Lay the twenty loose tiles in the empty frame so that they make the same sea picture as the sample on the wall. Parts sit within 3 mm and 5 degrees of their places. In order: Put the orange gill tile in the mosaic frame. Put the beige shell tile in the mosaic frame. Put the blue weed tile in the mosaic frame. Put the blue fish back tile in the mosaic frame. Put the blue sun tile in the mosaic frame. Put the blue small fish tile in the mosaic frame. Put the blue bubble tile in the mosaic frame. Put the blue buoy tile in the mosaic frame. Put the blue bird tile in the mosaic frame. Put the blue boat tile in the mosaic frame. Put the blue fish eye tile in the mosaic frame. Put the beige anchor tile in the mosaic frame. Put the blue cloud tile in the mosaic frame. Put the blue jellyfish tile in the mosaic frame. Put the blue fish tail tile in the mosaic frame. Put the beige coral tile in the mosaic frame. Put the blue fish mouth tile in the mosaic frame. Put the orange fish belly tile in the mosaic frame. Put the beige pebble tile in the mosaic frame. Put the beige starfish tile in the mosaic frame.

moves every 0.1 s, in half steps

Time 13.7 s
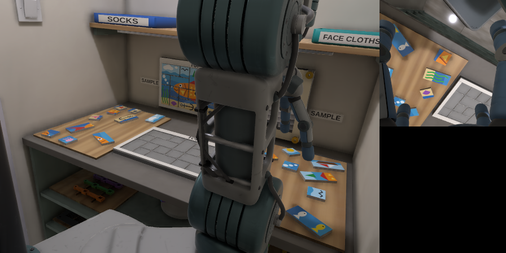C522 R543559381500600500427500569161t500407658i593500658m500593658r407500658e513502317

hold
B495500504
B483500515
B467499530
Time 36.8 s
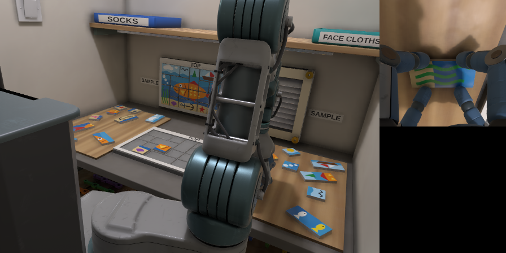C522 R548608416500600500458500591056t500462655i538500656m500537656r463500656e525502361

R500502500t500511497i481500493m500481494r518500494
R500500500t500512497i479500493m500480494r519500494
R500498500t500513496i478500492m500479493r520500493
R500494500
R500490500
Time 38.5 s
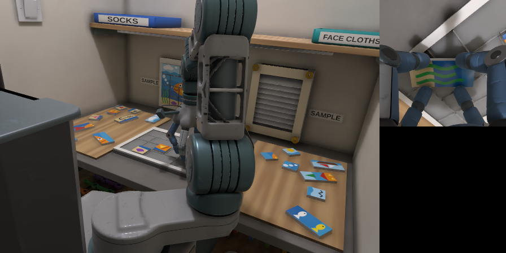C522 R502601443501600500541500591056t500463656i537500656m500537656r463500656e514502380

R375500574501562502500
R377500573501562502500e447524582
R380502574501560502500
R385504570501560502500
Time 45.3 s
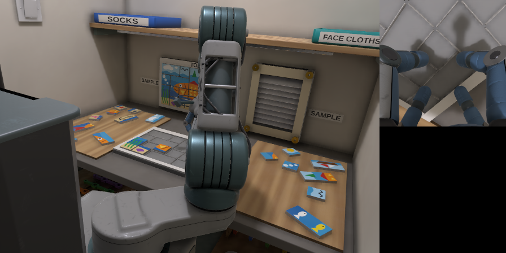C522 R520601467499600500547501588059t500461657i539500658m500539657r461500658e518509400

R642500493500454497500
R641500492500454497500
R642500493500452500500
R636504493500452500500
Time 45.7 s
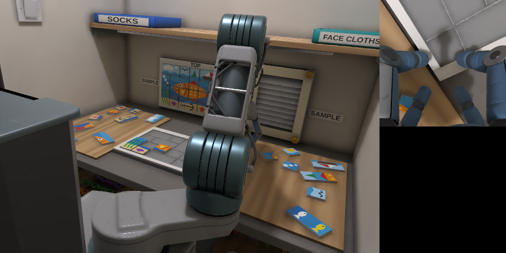C522 R550601465499600500515500599059t500461658i539500658m500539657r461500658e530513400

R628510494500454497500e557538511
R605512494500460497500
R580514496502466499500
R546510500502476499500
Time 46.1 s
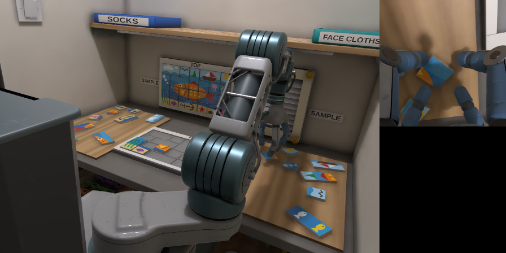C522 R573603464499600500485500599059t500461658i539500658m500539657r461500658e541520403

R521506501500486497500
hold
R501500502
hold
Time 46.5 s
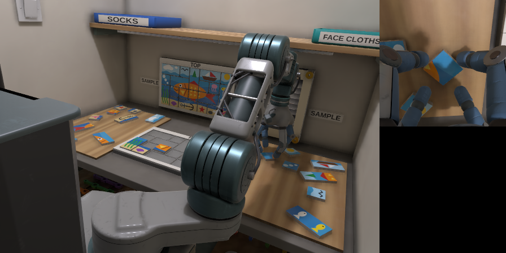C522 R576604464500600500479500598059t500461658i539500658m500539657r461500658e542521403

hold
R499508498
R499516498
R500520500
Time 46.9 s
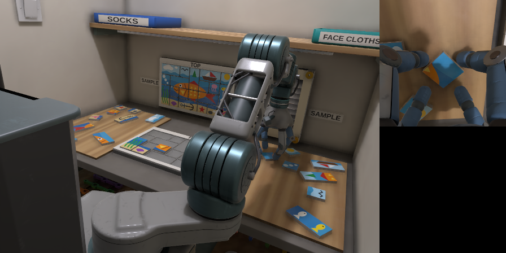C522 R576606464500600500479500598059t500461658i539500658m500539657r461500658e542521403

R500518500t500505500i495500500m500495500r505500500
R500514500
R500510500t500505500i495500500m500495500r505500500
Rt500505500i495500500m500495500r505500500
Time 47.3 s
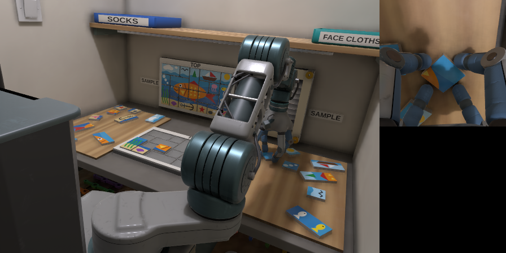C522 R576609464500600500479500598049t500466658i534500658m500534657r466500658e542522404

Rt500505500i495500500m500495500r505500500
Rt500505500i495500500m500495500r505500500
Rt500501500i494500500m500498500r505500500
Rt500503498i495500498m500495498r505500498
Rt500509496i486500494m500486494r514500494
R500500500t500515493i477500489m500477489r522500489
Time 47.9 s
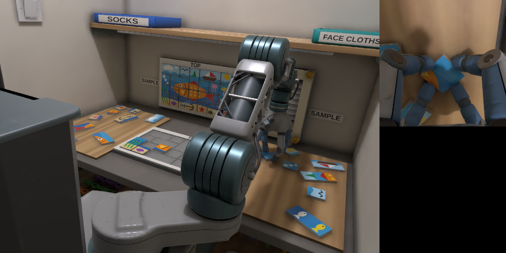C522 R576609464500600500479500598041t500470657i530500658m500530657r470500657e542522404

R500498500t500516494i475500488m500475489r524500489
R500496500t500513495i478500490m500479491r521500491
R500500500t500507498i487500494m500487495r513500494
R500496500t500508497i486500494m500486494r514500494
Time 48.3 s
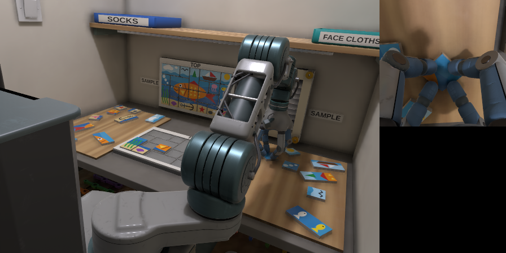C522 R576608464500600500479500598028t500476655i523500655m500523655r476500655e542522404

R500492500t500509496i485500493m500485493r516500493
R500488500t500510496i483500492m500484492r517500492
R497482500500502500500
R494470499500506500500
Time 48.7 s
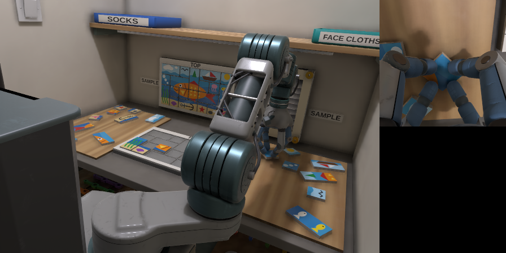C522 R575605464500600500480500598028t500476655i523500655m500523655r477500655e542521403

R484466500500520500500
R470474501500540500500
R452486500500558500500
R433494499500572500500
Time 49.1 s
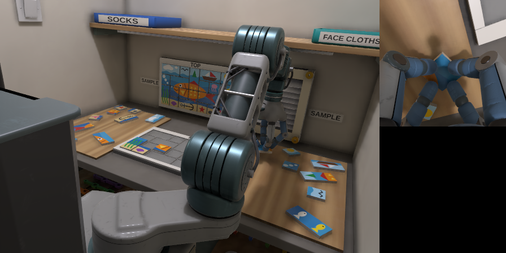C522 R568601464501600500513500599028t500476655i523500655m500523655r477500655e538517402

R420498499500578503500
R413500499500580503500
R413500499500582500500
R412500498500582500500
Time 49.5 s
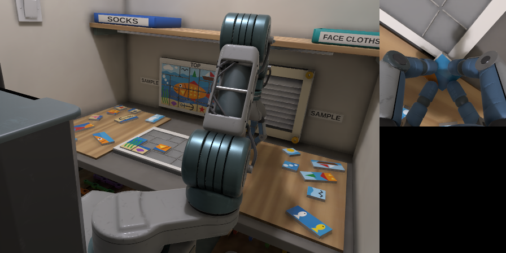C522 R550600464500600500565500576028t500476655i523500655m500523655r477500655e530511399

R410500499500580500500e466486489
R410500499498580501500
R412498498501582502500
R412498501501582502500
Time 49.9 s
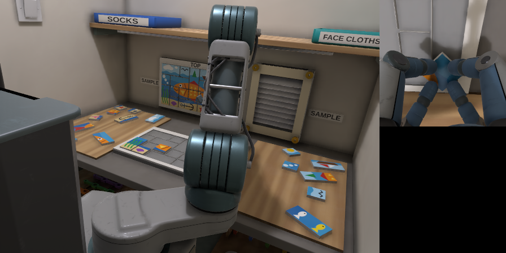C522 R531600463500600500596500527028t500476655i523500655m500523655r477500655e522508397

R413502499500582500500
R416506500498580501500
R426508499500576503500
R442508497501568502500
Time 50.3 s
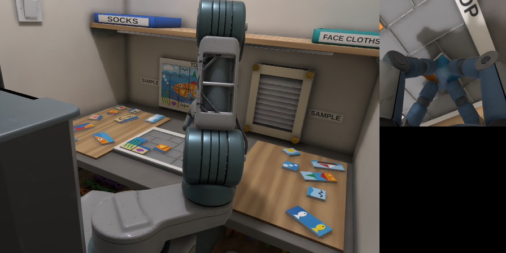C522 R515602463500600500596500472028t500476655i523500655m500523655r477500655e516506398

R460508498500552500500
R479506499500530500500
R491502502500514500500
hold
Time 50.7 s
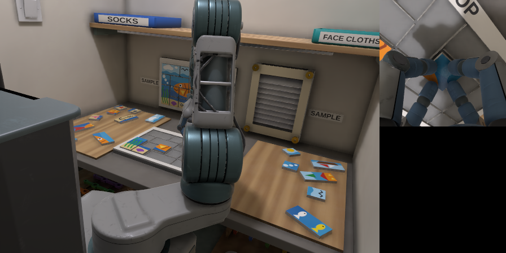C522 R511603463500600500588500453028t500476655i523500655m500523655r477500655e513505398

hold
hold
R502506499
R502512499
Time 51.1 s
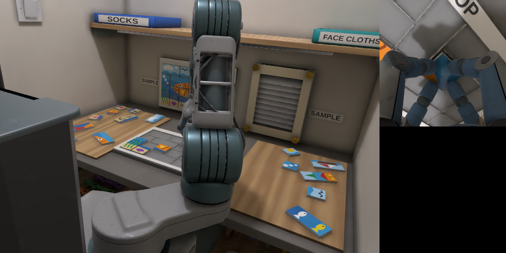C522 R511603463500600500588500453028t500476655i523500655m500523655r477500655e513505398

R502512499
R499510498
R499508498t500505497i490500495m500491495r510500495
R500506500t500495501i503500500m500504500r497500500
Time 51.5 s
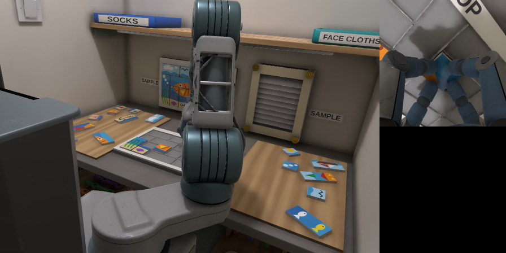C522 R511606463500600500589500454028t500476655i523500655m500523655r477500655e513506399

Rt500488502i513500502m500513502r488500502
R500496500t500486503i515500503m500515503r485500503
Rt500491502i512500503r488500503
Rm500506501r494500501
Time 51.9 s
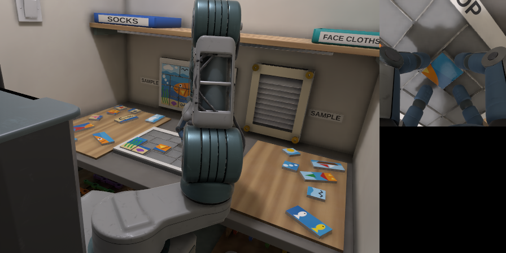C522 R511605463500600500589500453054t500463658i536500658m500536657r464500658e513506399

Ri501500500
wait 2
R500496500t500498500i503500500m500502500r498500500
R502492499
R506488498500498500500
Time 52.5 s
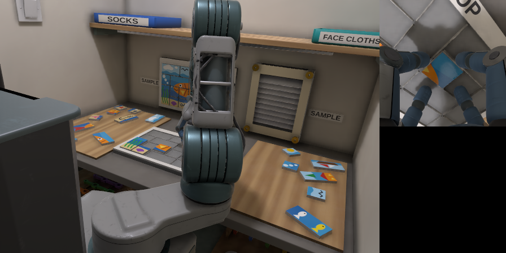C522 R511604463500600500589500454058t500462658i538500658m500538657r462500658e513506399

R512486496500496500500
R530486489500490500500
R552488482500482500500
R582492474500476500500
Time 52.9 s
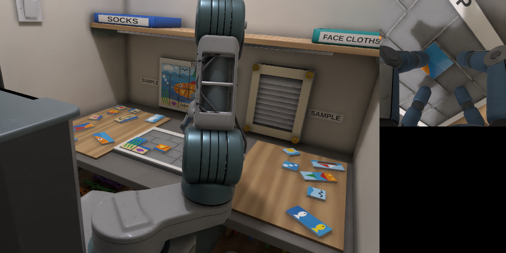C522 R517602461500600500592500460059t500461658i540500658m500539657r461500658e516505396

R603496470500474500500
R619498470500474500500e546510477
R624500477500472500500e550516486
R627500487500472500500
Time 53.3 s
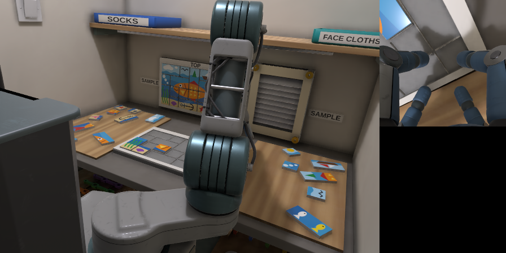C522 R540601455500600500598500479059t500461658i540500658m500539657r461500658e525506391

R627500500500472500500
R625504514499472498500
R625508527499472498500
R622514542502472499500
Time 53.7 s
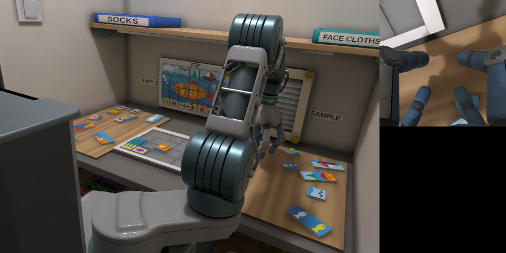C522 R567602457499600500600501499059t500461658i540500658m500539657r461500658e536513397

R617518553502472499500
R610520559500472497500
R599518562500472497500
R579508555502476499500
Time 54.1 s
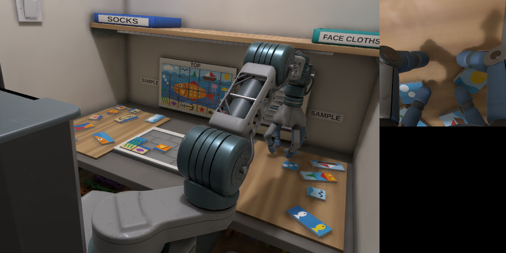C522 R590605469499600500598501519059t500461658i540500658m500539657r461500658e548528412

R559498543502480499500
R535492529500486497500
R515492516500492497500
R505494506
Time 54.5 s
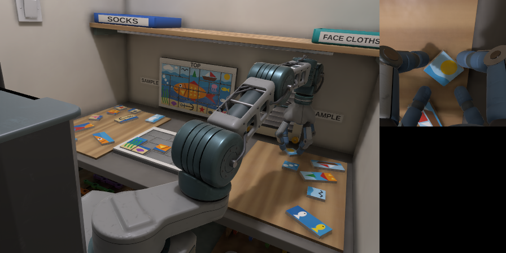C522 R599605475499600500595501530059t500461658i540500658m500539657r461500658e553539420

hold
hold
hold
hold
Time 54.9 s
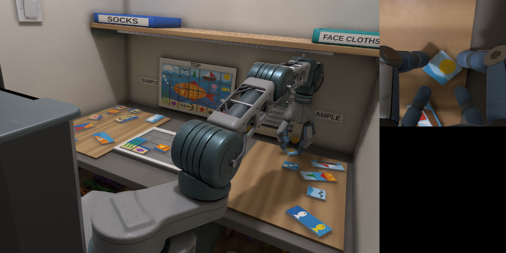C522 R599604475500600500595500530059t500461658i540500658m500539657r461500658e552539420

R498508501
R498516501
R498520501500498500500
R500518500t500506500i495500500m500495500r505500500
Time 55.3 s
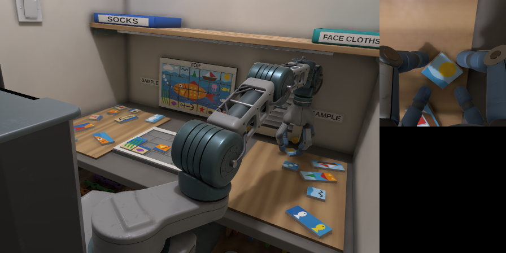C522 R599607475500600500595500530059t500461658i540500658m500539657r461500658e552539420

R500514500
R500508500t500506500i495500500r505500500
R500504500t500506500i495500500m500496500r505500500
Rt500506500i495500500m500496500r505500500
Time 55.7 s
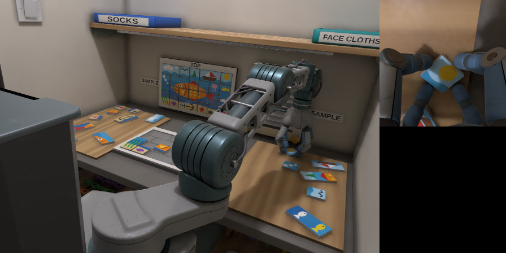C522 R599609475500600500595500531047t500468658i534500658m500534657r466500658e553540420

Rt500506500i495500500m500496500r505500500
Rt500501500i495500500m500501500r506500500
Rt500502499i499500499m500499499r502500499
Rt500509496i489500496m500489496r511500495
R500500500t500515494i481500492m500479492r520500491
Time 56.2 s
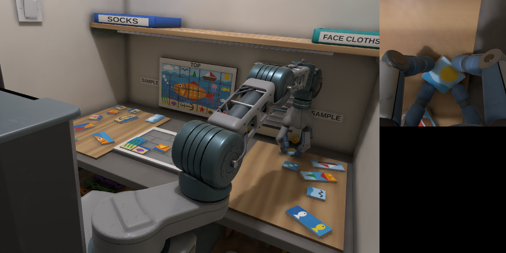C522 R599609475500600500595500531042t500472657i530500657m500532657r470500657e553540420

R500498500t500518492i475500488m500474489r525500488
R500496500t500516493i476500489m500476490r524500489
R500500500t500509496i486500493m500486494r514500493
R500498500t500510496i485500493m500485493r515500493
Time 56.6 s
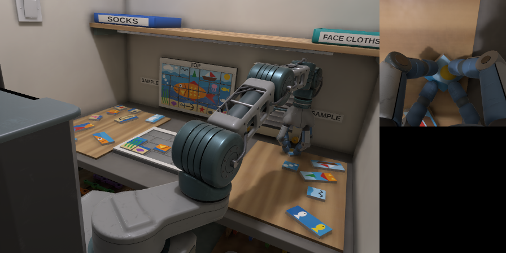C522 R599608475500600500595500531028t500478655i524500655m500525655r477500655e553539420

R500494500i483500492m500484492r517500492
R500492500t500509496i486500494m500486494r514500494
R497494500500502500500
R492496499500504500500
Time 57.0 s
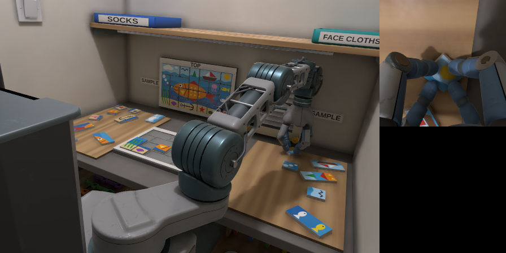C522 R598607475500600500595500530028t500478655i524500655m500525655r477500655e552539420

R476498496500512500500
R451500490500524500500e481460472
R421498483500534500500e465442459
R392498475500540500500t500511495i483500492m500483492r517500492e447424455
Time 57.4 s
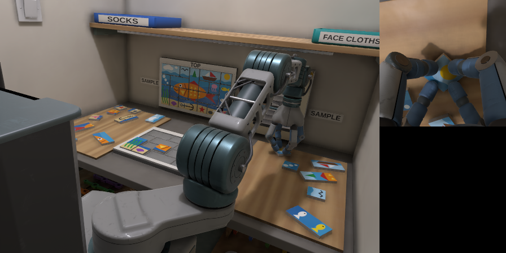C522 R586607472500600500599500511028t500478655i524500655m500525655r477500655e548531415

R371490474500544500500i482500491r518500491e435420452
R360476470501546502500
R360470467500546503500
R364478469500546503500
